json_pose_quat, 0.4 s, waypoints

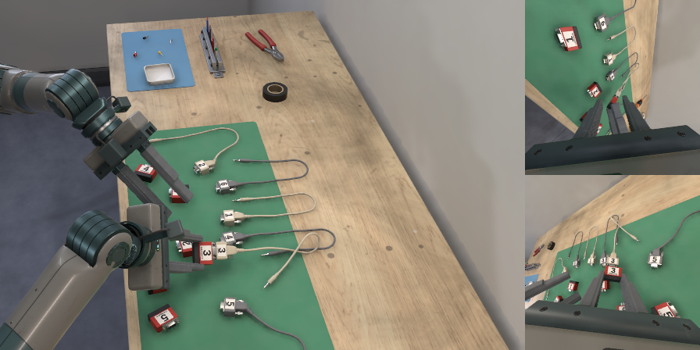R 787 -122 61, 55 45 -70, -8 -81 -59, 39. L 764 -36 104, 59 -48 -64, 70 -8 71, 47. Camera 712 -878 908, 18 73 -66, 98 -21 4
{"right": {"position": [0.787, -0.122, 0.061], "rotation": [0.285, -0.913, 0.127, -0.261], "gripper": 0.039}, "left": {"position": [0.764, -0.036, 0.104], "rotation": [0.409, 0.729, 0.539, 0.105], "gripper": 0.047}}

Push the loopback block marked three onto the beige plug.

{"right": {"position": [0.786, -0.121, 0.055], "rotation": [0.159, -0.930, 0.025, -0.330], "gripper": 0.029}}
